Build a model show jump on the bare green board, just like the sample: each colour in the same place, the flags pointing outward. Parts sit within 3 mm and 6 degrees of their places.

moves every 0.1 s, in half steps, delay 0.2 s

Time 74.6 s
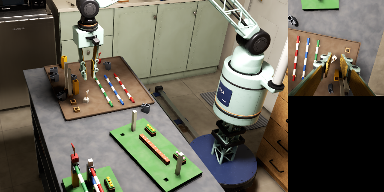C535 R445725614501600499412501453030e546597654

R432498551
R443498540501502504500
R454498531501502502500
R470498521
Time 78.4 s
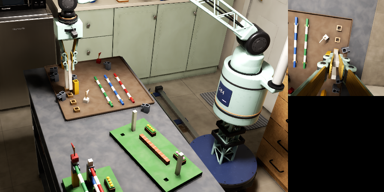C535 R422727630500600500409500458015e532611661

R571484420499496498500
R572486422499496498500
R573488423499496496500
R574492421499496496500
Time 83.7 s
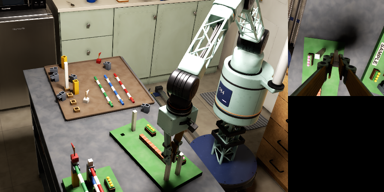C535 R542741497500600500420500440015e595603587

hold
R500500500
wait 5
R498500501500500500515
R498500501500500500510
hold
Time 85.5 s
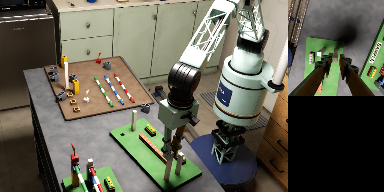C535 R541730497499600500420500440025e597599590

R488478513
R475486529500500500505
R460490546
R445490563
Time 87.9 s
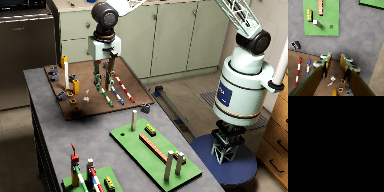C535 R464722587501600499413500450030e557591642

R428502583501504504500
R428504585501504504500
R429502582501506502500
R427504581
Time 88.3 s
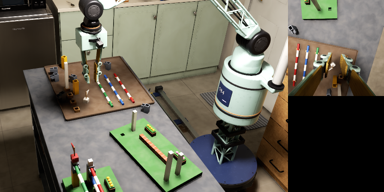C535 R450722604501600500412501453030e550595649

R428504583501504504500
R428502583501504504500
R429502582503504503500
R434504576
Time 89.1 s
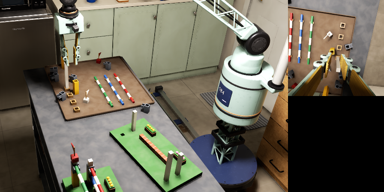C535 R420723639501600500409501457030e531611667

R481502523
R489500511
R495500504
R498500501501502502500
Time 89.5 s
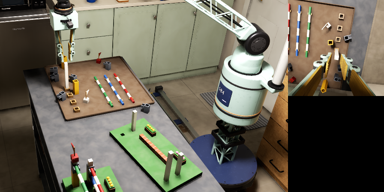C535 R413724647501600499409501458030e526616671

hold
hold
R500512500
R499528498
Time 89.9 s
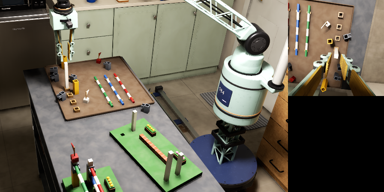C535 R413724647500600500409500458030e526616671

R499544498
R500552500
R500550500
R500544500
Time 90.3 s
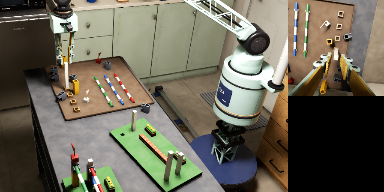C535 R412729647500600500409500458030e525618671

R502532499
R500522500
R500512500
hold
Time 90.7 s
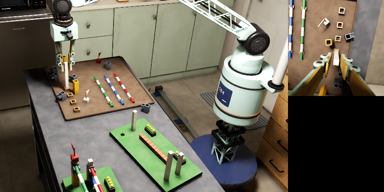C535 R413739647501600500409500458030e523621670

hold
R500498500500500500478
R500500500
hold
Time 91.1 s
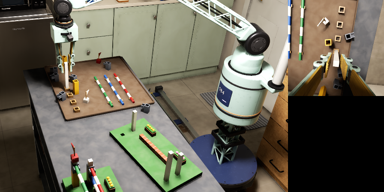C535 R413740647500600500409500458030e523621670

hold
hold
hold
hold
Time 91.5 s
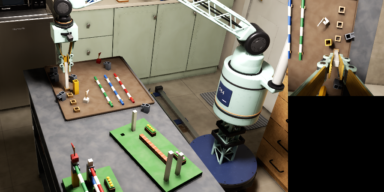C535 R413740647500600500409500458015e523621670

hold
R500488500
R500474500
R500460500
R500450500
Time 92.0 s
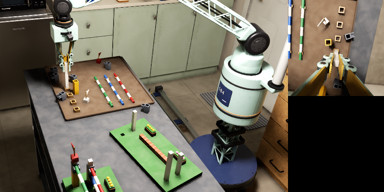C535 R413739647500600500409500458015e523621670

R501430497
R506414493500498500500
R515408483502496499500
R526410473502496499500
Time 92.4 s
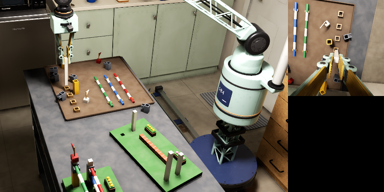C535 R413726647500600500409499458016e526617671

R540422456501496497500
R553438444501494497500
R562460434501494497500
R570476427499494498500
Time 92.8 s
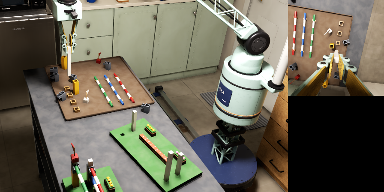C535 R420707639499600500411499455015e533607668

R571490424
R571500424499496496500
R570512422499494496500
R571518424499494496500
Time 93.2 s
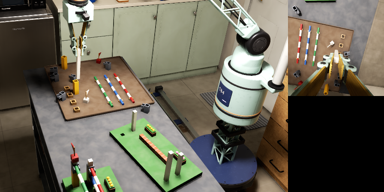C535 R435703623498600500412499452015e544595661

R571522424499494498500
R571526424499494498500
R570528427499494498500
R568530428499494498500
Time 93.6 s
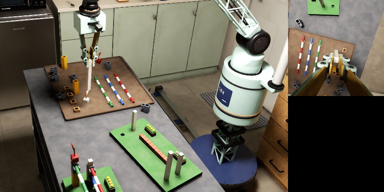C535 R452708604499600501415500448015e556588650

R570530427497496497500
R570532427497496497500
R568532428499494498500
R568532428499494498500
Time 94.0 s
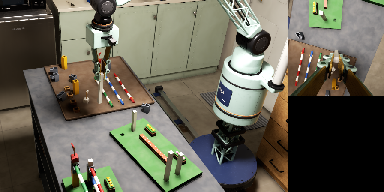C535 R466714590499600501417500445015e561586644

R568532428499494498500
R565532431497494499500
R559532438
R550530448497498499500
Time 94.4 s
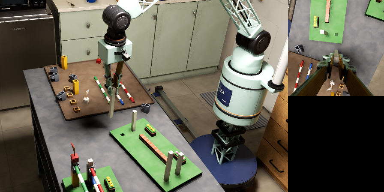C535 R482722572499600501420500441015e569585633

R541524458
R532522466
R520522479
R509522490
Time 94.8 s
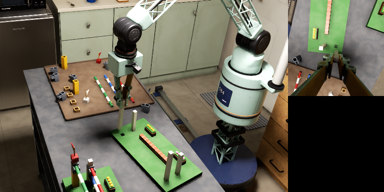C535 R491728563499600501420500440015e572586627

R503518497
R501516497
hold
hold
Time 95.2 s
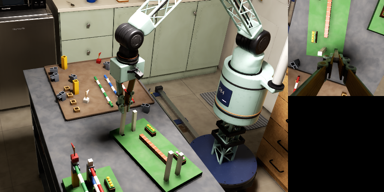C535 R493732561500600500420500440015e572588625

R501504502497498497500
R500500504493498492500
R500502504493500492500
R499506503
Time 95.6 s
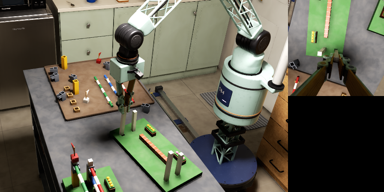C535 R493732561500600499421500439015e572588625

R501508502
R501510502
R500510500
R500510500
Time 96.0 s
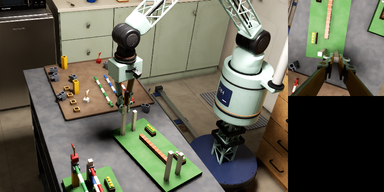C535 R493734561503600496420500439015e570588627

R500512500
R500512500
R500510500
R500500500
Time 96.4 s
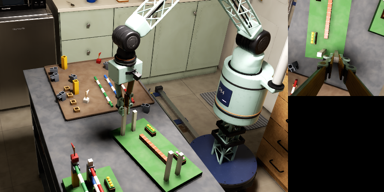C535 R493736561503600496420500439015e569589626

hold
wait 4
R500500500500500500515
R500500500500500500510
hold
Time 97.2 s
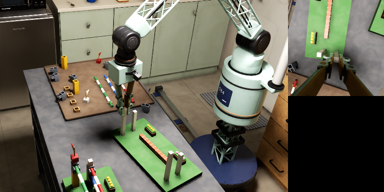C535 R493736561503600496420500439015e569589626

hold
hold
R500486500
R500470500
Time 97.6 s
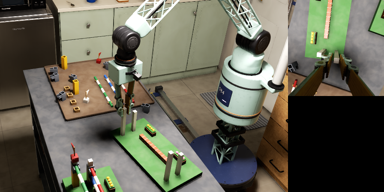C535 R493736561503600496420500439025e569589626

R500450500
R500440500
R503444507
R508458514500498500513
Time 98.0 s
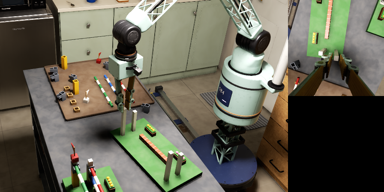C535 R493729561503600496420500439025e571587628

R516478528500494500500
R525494546502490499500
R532516565502486499500
R539532577502480499500
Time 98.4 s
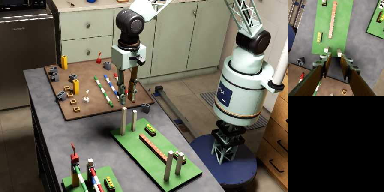C535 R496721567502600496423499436038e577579634

R544542584503478501500
R544548584503478501500
R543552582503478501500
R543554580504478500500
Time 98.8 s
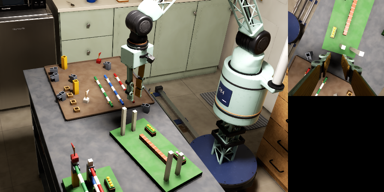C535 R506730585501600496434498425038e581573642

R542556578504478500500
R539558575504478500500
R536554568504480500500
R529550557504484500500
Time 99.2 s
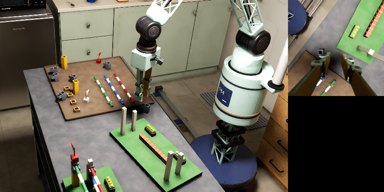C535 R514741600501600497447498415038e581570646

R524544544504488500500
R517540532504492500500
R510530520
R506520509502498499500
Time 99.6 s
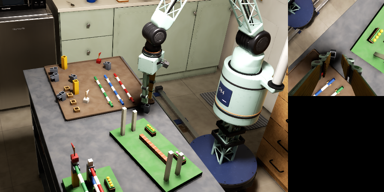C535 R520753613500600499457499410038e578571648

R501510504
hold
R500500500
hold
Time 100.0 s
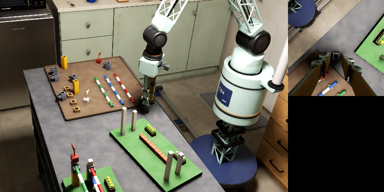C535 R521756614500600500458500409038e577573648

R500502500
R500514500
R499530498
R499544498
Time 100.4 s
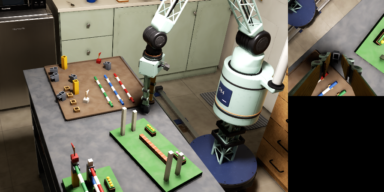C535 R521756614500600500458500409038e577573647

R500548500
R500542500
R500532500
R503516501
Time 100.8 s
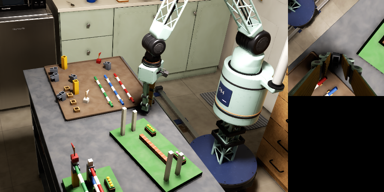C535 R521766614500600500458500409038e571578644

R500506500
hold
R500500500500500500476
hold
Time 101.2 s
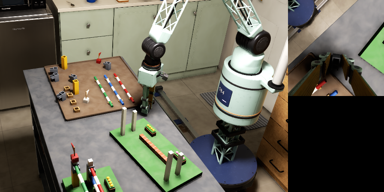C535 R521769614500600500458500409038e569581643

hold
hold
hold
hold
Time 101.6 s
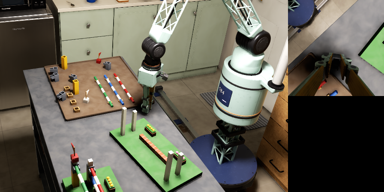C535 R521769614500600500458500409023e569580643

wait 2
R500484500
R500468500
R500462500
R500468494
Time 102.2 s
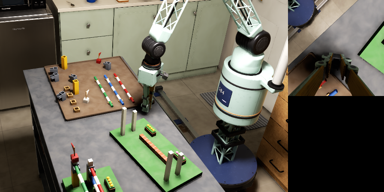C535 R521767614500600500458500409023e570580643

R506468478502502499500
R512468461502504499500
R519466439500506500500
R523462422500508500500
